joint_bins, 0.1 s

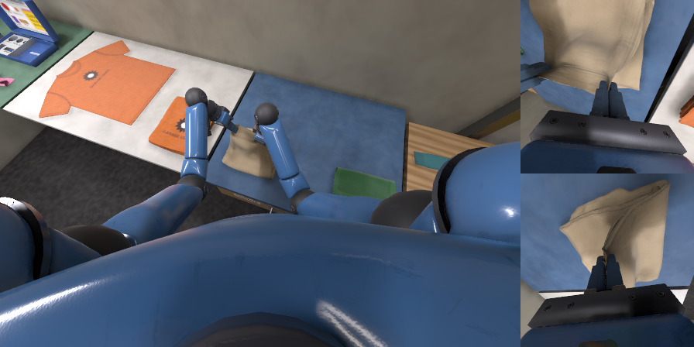R joints -21 15 107 -5 -111 -41, 520 -68 939, 21 -1 -98, -84 51 -18, 7. L joints -5 28 83 29 -103 -24, 598 61 938, 4 -48 -88, 62 70 -35, 6. Torso joints 698. Base. Head -6 67. Camera 88 -6 1599, 38 -4 -92, -11 -99 0

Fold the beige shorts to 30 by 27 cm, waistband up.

132 131 121 131 130 125 14 127 131 121 126 133 127 20 128 128 128 128 128 128
